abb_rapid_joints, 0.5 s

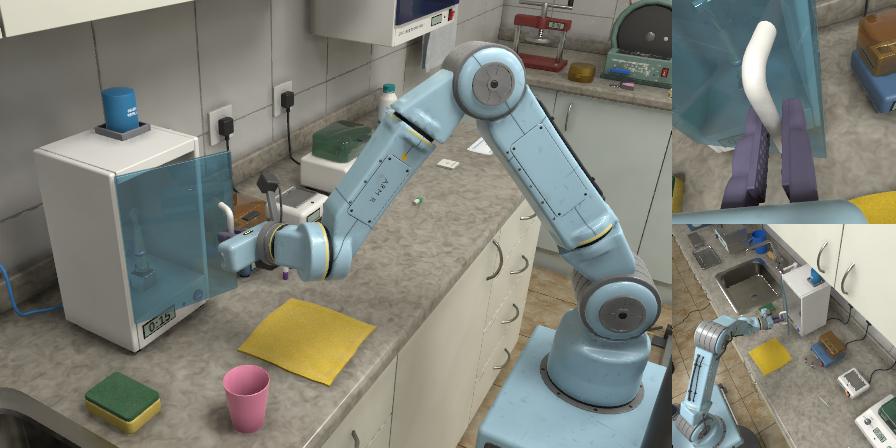R joints -22 32 19 114 75 -73 165, 618 246 196, 97 -13 -21, -13 -99 0, 10. Torso joints 520. Base. Camera -1 979 724, 44 -76 -47, -86 -52 3
MoveAbsJ [-21.8,32.4,18.9,113.7,75.3,-73.1,165.0], vmax, fine, tool0;
g_MoveTo 9.8;
Set_torso [519.7];
Set_base [0.0,0.0,0.0];

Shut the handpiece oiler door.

MoveAbsJ [-14.8,34.3,19.2,110.1,60.0,-63.3,163.6], vmax, fine, tool0;
g_MoveTo 6.0;
